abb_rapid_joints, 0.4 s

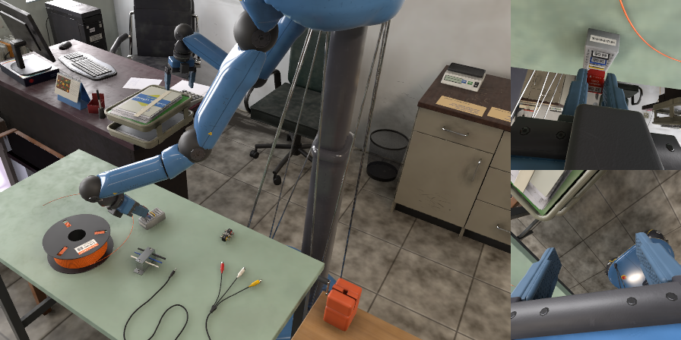R joints -1 22 95 1 -108 -141, 588 -205 1050, 16 2 -99, -60 -79 -11, 94. L joints 37 22 55 23 -110 37, 411 363 876, -21 -60 -77, 95 -31 -2, 23. Torso joints 816. Base. Camera -339 1253 1852, 30 -76 -58, -92 -39 3
T_ROB_R: MoveAbsJ [-0.7,22.3,95.0,1.1,-107.8,-141.3], vmax, fine, tool0;
T_ROB_R: g_MoveTo 94.0;
T_ROB_L: MoveAbsJ [36.7,21.9,54.8,22.5,-109.7,37.1], vmax, fine, tool0;
T_ROB_L: g_MoveTo 22.7;
Set_torso [816.0];
Set_base [0.0,0.0,0.0];

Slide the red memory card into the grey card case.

T_ROB_L: MoveAbsJ [36.7,22.4,53.5,22.3,-108.8,36.8], vmax, fine, tool0;
T_ROB_L: g_MoveTo 0.0;
Set_base [-0.2,-0.1,0.0];
